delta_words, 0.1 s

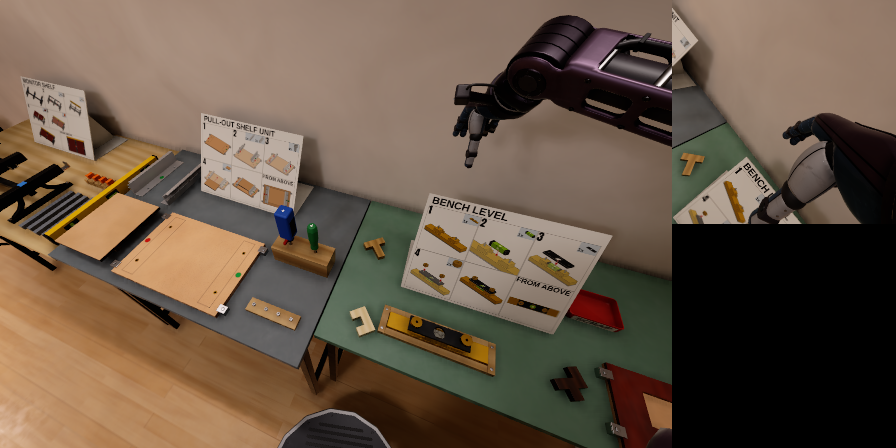R 237 290 432, 0 100 0, 13 0 99, 81, tips 13 -10 103, 20 88 105, 5 89 105, -8 33 57, -18 32 51. Base. Camera 1586, 0 77 64, 100 0 0

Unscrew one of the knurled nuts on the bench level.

R left 4 down 45 near 23 cw 3 close 20t500514501i500485501m500487500r500500498l500501499 B500500500
